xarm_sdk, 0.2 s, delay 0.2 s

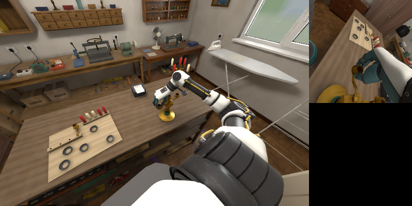R 407 -366 187, 8 7 -99, 31 95 9, 19, tips 15 31 126, 22 66 127, 4 64 128, -10 40 66, -21 39 60. Base. Head -37 46. Camera 55 -55 696, 55 -42 -72, -61 -79 0
arm.set_servo_cartesian([406.8, -366.3, 187.0, 174.6, 3.0, 161.5])
arm.set_gripper_position(165)
arm.move_thumb(15.2, 31.3, 125.9)
arm.move_index(22.1, 66.0, 127.5)
arm.move_middle(4.1, 64.0, 128.5)
arm.move_ring(-9.8, 40.1, 66.3)
arm.move_little(-21.2, 39.3, 59.9)
base.move(0.0, 0.0, 0.0)
head.move(-37.4, 45.8)

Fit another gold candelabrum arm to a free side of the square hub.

arm.set_servo_cartesian([406.6, -366.8, 180.6, 174.4, 2.5, 161.5])
arm.set_gripper_position(35)
arm.move_thumb(17.3, 61.1, 114.9)
arm.move_index(20.6, 50.9, 123.2)
arm.move_middle(4.8, 51.9, 123.9)
arm.move_ring(-9.9, 40.3, 65.7)
arm.move_little(-20.6, 38.5, 59.2)
base.move(0.0, 0.1, 0.0)
head.move(-37.3, 45.8)
